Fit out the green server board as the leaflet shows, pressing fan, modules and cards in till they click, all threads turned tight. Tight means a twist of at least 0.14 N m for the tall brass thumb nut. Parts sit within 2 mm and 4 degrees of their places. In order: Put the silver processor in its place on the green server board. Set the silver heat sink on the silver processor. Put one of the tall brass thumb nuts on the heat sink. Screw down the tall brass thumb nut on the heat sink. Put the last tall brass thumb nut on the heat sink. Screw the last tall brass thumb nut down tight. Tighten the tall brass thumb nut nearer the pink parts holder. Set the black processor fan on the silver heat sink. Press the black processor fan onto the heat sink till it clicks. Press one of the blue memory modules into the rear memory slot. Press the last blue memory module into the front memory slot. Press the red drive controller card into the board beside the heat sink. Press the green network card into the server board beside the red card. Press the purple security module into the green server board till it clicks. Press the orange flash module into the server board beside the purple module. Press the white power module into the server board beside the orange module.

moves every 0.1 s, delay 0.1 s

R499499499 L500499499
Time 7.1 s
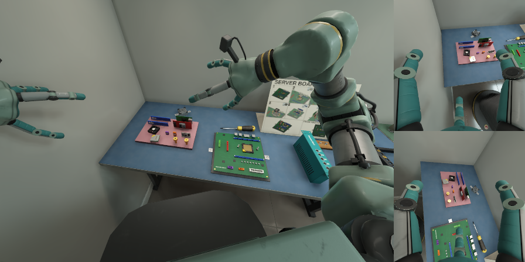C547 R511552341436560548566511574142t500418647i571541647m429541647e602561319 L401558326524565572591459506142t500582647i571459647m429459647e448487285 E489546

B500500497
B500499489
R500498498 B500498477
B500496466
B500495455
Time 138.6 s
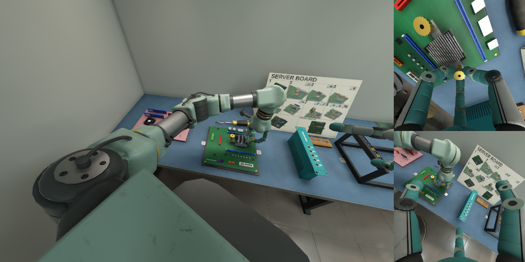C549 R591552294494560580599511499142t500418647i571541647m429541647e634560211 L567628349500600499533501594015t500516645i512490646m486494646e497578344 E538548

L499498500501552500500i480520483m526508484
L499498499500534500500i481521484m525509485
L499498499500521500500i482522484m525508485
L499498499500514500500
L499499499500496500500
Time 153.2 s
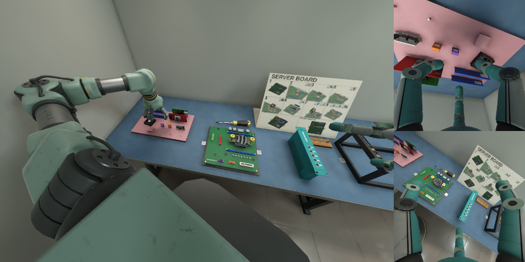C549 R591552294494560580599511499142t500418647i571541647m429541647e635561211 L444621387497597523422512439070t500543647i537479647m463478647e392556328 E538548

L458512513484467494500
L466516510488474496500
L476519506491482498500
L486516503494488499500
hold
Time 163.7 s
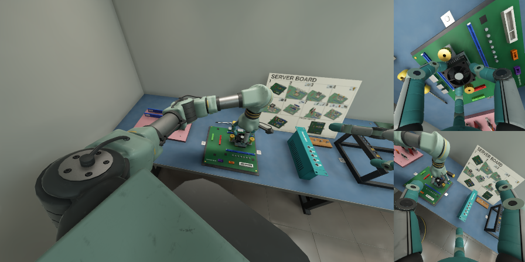C549 R591552294494560580599511499142t500418647i571541647m429541647e634561211 L555628352501600503480503402051t500530646i530482646m469482646e486584348 E538548

hold
hold
hold
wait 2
L498497499
L498496499
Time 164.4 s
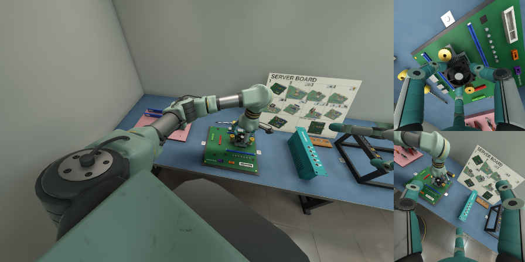C549 R591552294494560580599511499142t500418647i571541647m429541647e634561211 L555628352501600503480503402051t500530646i530482646m469482646e486583348 E538548

L498495499
L499494500
hold
hold
hold
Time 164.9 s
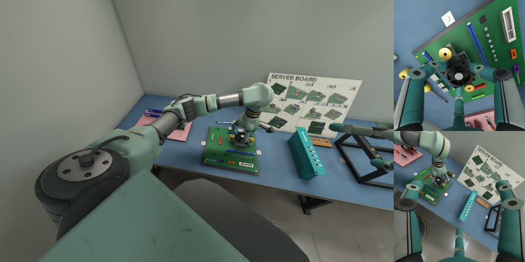C549 R591552294494560580599511499142t500418647i571541647m429541647e634561211 L555627352501600502480503402051t500530646i530482646m469482646e486582348 E538548

hold
Lm519504495
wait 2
L499498499499501500500
L499498499498501499500
hold
L498499499498500500500
L498500499499500500500
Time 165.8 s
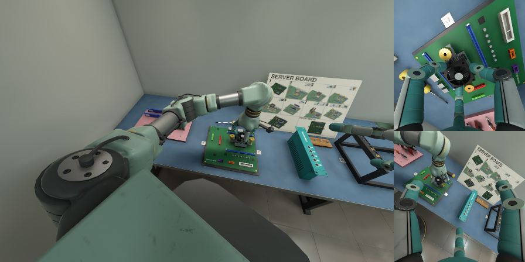C549 R591552294494560580599511499142t500418647i571541647m429541647e634561211 L555626352501600501479501402051t500529646i530482646m469481646e486582348 E538548

L498502500
L499505500
L499506500
L499505499
Li482505494
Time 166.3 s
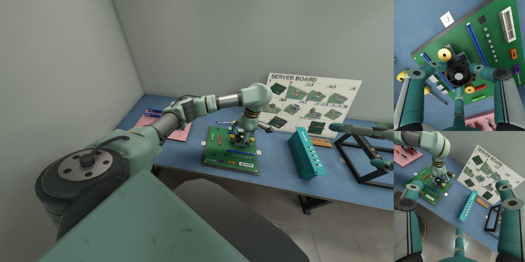C549 R591552294494560580599511499142t500418647i571541647m429541647e634561211 L555628352501600500479500402051t500529646i529482646m469482646e486583348 E538548

hold
L499499500500500500500
hold
L499499499
L499499499
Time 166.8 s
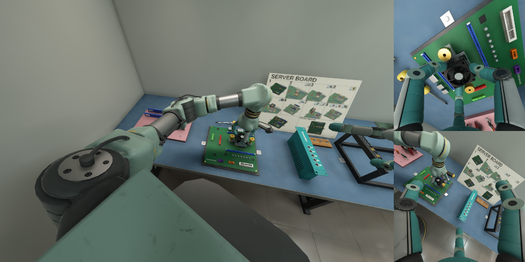C549 R591552294494560580599511499142t500418647i571541647m429541647e634561211 L555628352501600501479501402051t500529646i530482646m469482646e486583348 E538548

hold
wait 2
L499498499499500500500
L499496499
L499495499
L499494499
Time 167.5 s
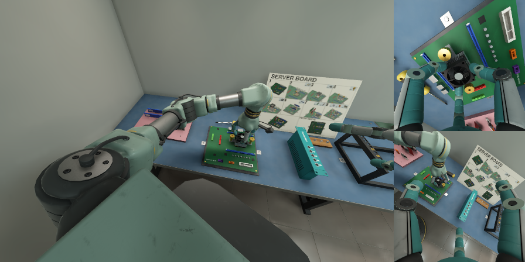C549 R591552294494560580599511499142t500418647i571541647m429541647e634561211 L555627352500600500479500402051t500529646i530482646m469481646e486583348 E538548

hold
hold
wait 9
L499500499
L499503499
L499505499
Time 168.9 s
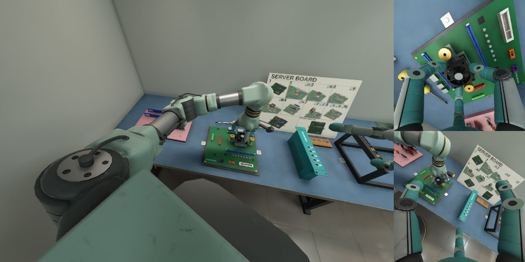C549 R591552294494560580599511499142t500418647i571541647m429541647e634561211 L555627352501600500479500402051t500529646i530482646m469481646e486582348 E538548

L499506500
L499504500
hold
hold
hold
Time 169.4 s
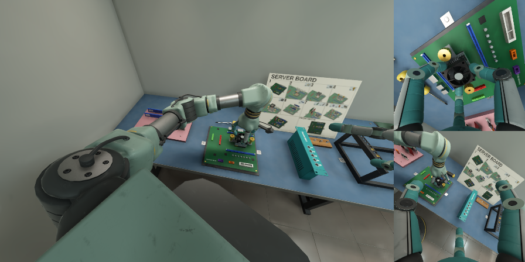C549 R591552294494560580599511499142t500418647i571541647m429541647e635561211 L555628352501600501479501402051t500529646i530482646m469482646e486583348 E538548

L498503499500500499500
L498502498502500499500
L498501498503500499500
L498500498504500499500
hold
hold
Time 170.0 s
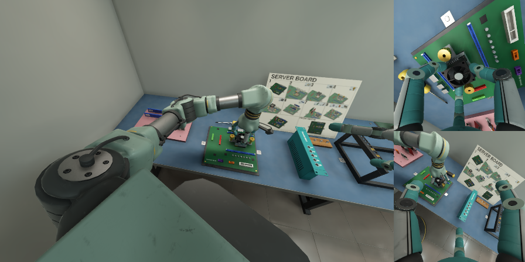C549 R591552294494560580599511499142t500418647i571541647m429541647e634561211 L555628352501600504479504402051t500529646i530482646m469482646e486583348 E538548

hold
hold
hold
Lt500498499i491503498m509502498
Lt500501500i499500500m500501500
Lt500502500i501499500m499499500
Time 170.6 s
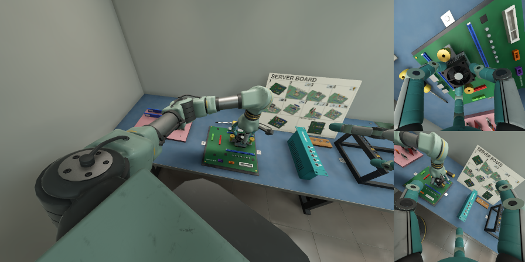C549 R591552294494560580599511499142t500418647i571541647m429541647e634561211 L555628351502600505479506402052t500530646i531482646m470481646e485583348 E538548

Lt500503500i502499500m498499500
Lt500504500i503498500m497498500
Lt500507500i503498500m496498500
Lt500506500
Li501500500m500501500
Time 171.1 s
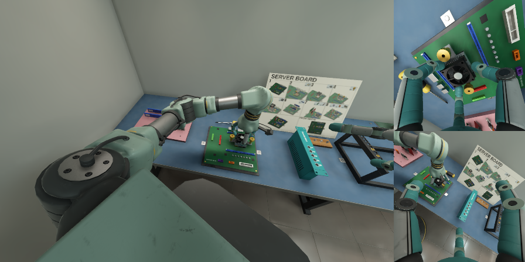C549 R591552294494560580599511499142t500418647i571541647m429541647e634561211 L555628351502600505479505402060t500535646i534480647m466479646e485583348 E538548

Lt500502500i500501500
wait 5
L499494500
L499488500
L499484500
L499484499
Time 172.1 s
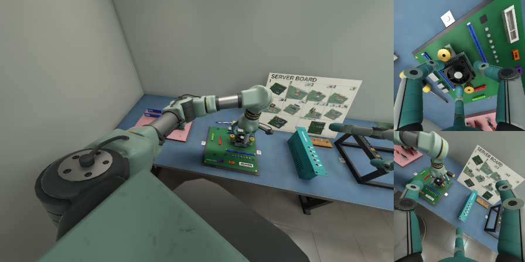C549 R591552294494560580599511499142t500418647i571541647m429541647e634561211 L555627351502600505479505402063t500539646i535480647m466480646e485582348 E538548

L499489499
L499493500499500500500t500497500i496502500m503502500
L499497500498500500500t500489500i489506500m510506500
L499499501498500500500
L499500501498500500500t500489500i489506500m510506500
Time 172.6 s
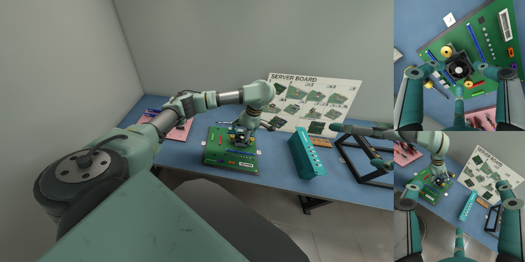C549 R591552294494560580599511499142t500418647i571541647m429541647e634561211 L555623352502600504479505402056t500535646i531482647m469482646e485579349 E538548

L499500500498500501500t500499500i498501499m502501500
L499500500498500501500t500496499i493504498m506503498
L499499500498500501500t500499500i499500500m501501500
L499500500498500500500t500496499i494503498m505503498
L499499500498500500500t500499501i499500501m500500501
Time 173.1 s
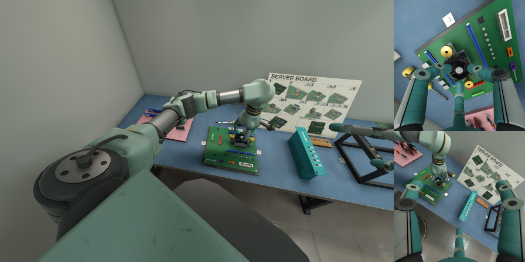C549 R591552294494560580599511499142t500418647i571541647m429541647e634561211 L555624352501600502479502402035t500526646i521488646m478487646e486579349 E538548

Lt500499500i498501500m502501500
L498499500t500495499i494504498m506503498
Lt500499500i500501500m500500501
Lt500496499i496503499m504502499
Lt500502501i503498502m497498502
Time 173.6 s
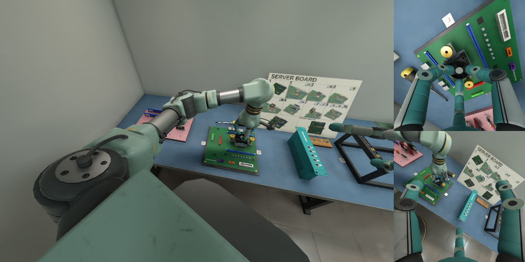C549 R591552294494560580599511499142t500418647i571541647m429541647e634561211 L555624352500600500479500402025t500522645i516491645m482490645e486579349 E538548

Lt500501501i503498501m499499501
Lm498499501
Li502499501
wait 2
L499500500
L499502500
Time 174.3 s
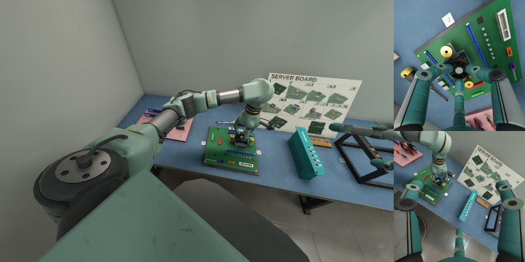C549 R591552294494560580599511499142t500418647i571541647m429541647e634561211 L555624352500600500479500402030t500523646i520489647m480489646e486579349 E538548

L499504499e503509496
L499505499
L499506499
L499506499
L499507500
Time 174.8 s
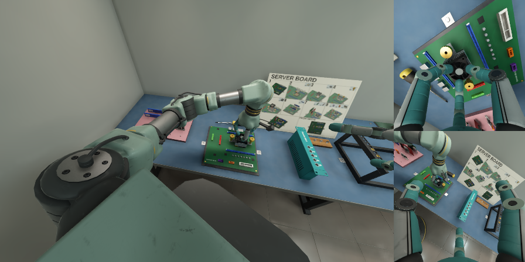C549 R591552294494560580599511499142t500418647i571541647m429541647e634561211 L555625352501600500479500402029t500523646i519489647m481489646e486581349 E538548

hold
L499506500i502499500m498499501
Lt500501501
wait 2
L498509499i502498501m497499502
L497512499i503498501
L497515499
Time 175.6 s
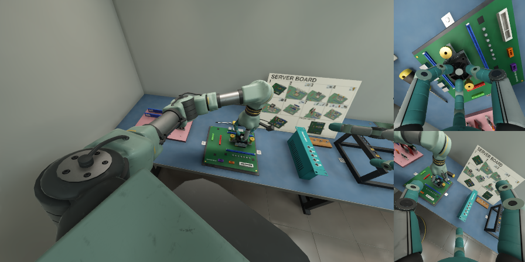C549 R591552294494560580599511499142t500418647i571541647m429541647e635561212 L556625353500600499479500402028t500523646i519489646m481489646e487581349 E538548

L496517499t500502502m496498502
Li503499501
L497517500i503499502m495499502
L497517501t500504503i503500502
Lm494499503
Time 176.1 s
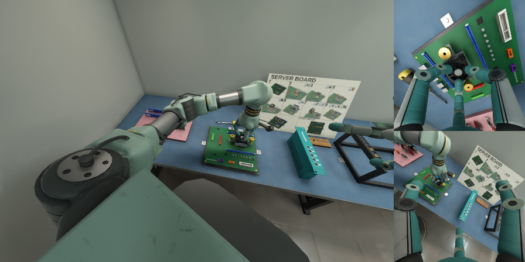C549 R591552295494560580599511499142t500418647i571541647m429541647e635561212 L556626353501600499479499402028t500521645i519488646m482488646e487582349 E538548

Lt500505504
Li504500502m493499503
L497515501t500508503i506499501m491497502
L498510501t500509503i507498501m490497502
L498505501t500510503m489497502
L499500501t500510504i507498502
L499497500t500510504i507497502m489495503
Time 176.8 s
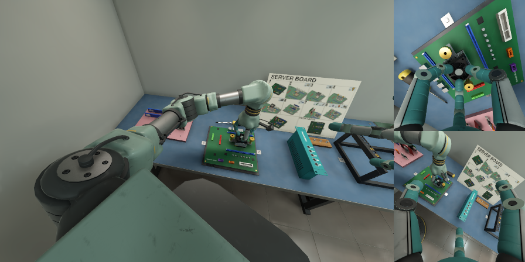C549 R591552295494560580599511499142t500418647i571541647m429541647e635561212 L556626353500600499479499402029t500522646i520489646m481490646e487581349 E538548

Li507496502
Lt500499499i507496502m490494502
Lt500494497m492495502
hold
Li497500500m497498501
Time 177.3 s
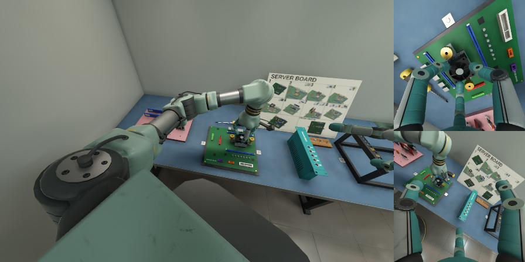C549 R591552294494560580599511499142t500418647i571541647m429541647e634561211 L555625352500600500479500402043t500529648i526486648m473486647e486580349 E538548

L497498500i495501499m499498501
L492493502501500499500t500499500i495502499m500499501
L485487505502500497500t500496500i494503499m504501500
L469484511506500493500t500495500i494503499m507504499e464502509
L453485517511500490500m508504499e443509509
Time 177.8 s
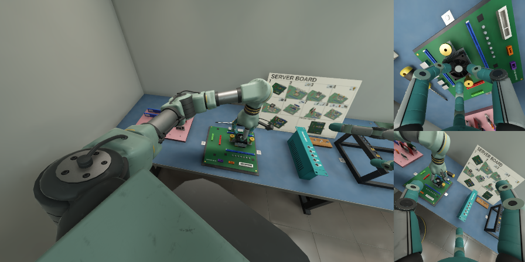C549 R591552294494560580599511499142t500418647i571541647m429541647e634561211 L553624353501600501479501402038t500525647i522487647m473485648e484579350 E538548

L439490523517500488500t500499500i499501500m504502499e425517506
L432493525521499486500t500496499i495503498m507504497e415521499
L429497526524499487500t500499500i500501500m502501499e413522491
L428498526525499489500t500496498i495503498m506504497e414519484
L429499526524499494500t500501501i501499501m500500501e418513480
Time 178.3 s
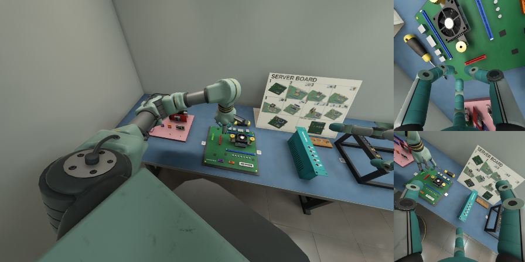C549 R591552294494560580599511499142t500418647i571541647m429541647e635561211 L531620362518595524482527405023t500519646i516491646m483490646e454585351 E538548

L430500527523499497500i501499501e423505477
L430500527519498501500t500502501e430495477
L431500527515497505500
L431499528509497508500
L431499528504497510500
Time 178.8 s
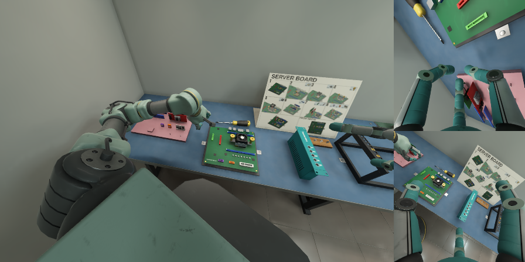C549 R591552294494560580599511499142t500418647i571541647m429541647e635561211 L505619374522584550485553417024t500520647i517490646m483490647e421586342 E538548

L431498529497497511500
L431498529491498512500
L431498530485498511500
L431498531480499509500
L431498531476499507500
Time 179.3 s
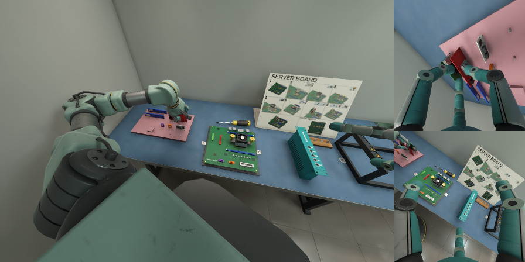C549 R591552294494560580599511499142t500418647i571541647m429541647e635561211 L473620387506588548480548415024t500520647i517490647m483490647e403572336 E538548

L432500530474499505500
L436502528475500503500
L442505526477500501500
L451509521481501499500
L459512517486500499500
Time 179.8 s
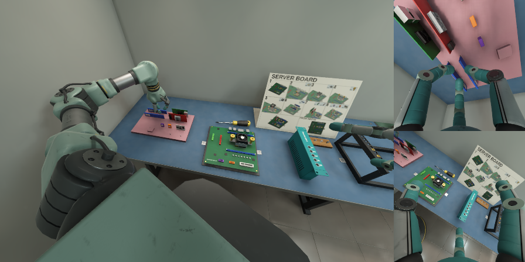C549 R591552294494560580599511499142t500418647i571541647m429541647e635561211 L445621399499599515478514403024t500520647i517490647m483490647e402567336 E538548

L471514510491500499500
L482514506494500500500
L491510502
hold
hold
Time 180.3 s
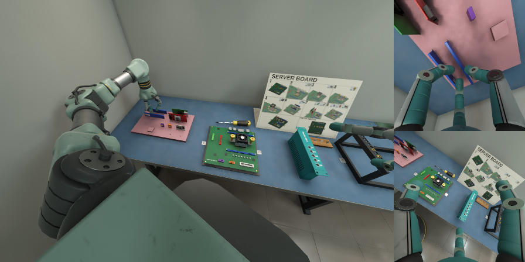C549 R591552294494560580599511499142t500418647i571541647m429541647e635561211 L433627404501600499478499403024t500520647i517490647m483490647e407570339 E538548

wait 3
L500498498
L501498497
hold
L501498498
hold
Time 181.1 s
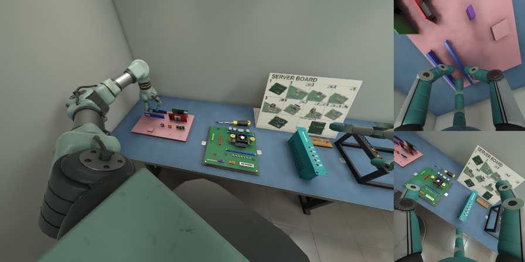C549 R591552294494560580599511499142t500418647i571541647m429541647e635561211 L433627404500600499478499402024t500520647i517490647m483490647e407570339 E538548

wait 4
L500505497
L500511496
L499515496
L500514497
L500512498
